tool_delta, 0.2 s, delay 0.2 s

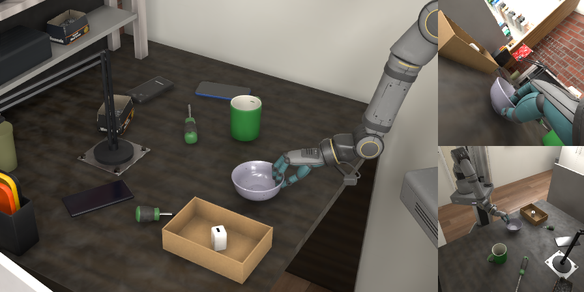R 154 925 1200, -47 88 3, -88 -47 5, 0, tips 14 34 104, 17 45 105, 5 45 105. Camera 963, 1 57 82, 100 -1 0

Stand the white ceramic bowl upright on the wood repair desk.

R500501495500500500501t500499500i500502500m500501500
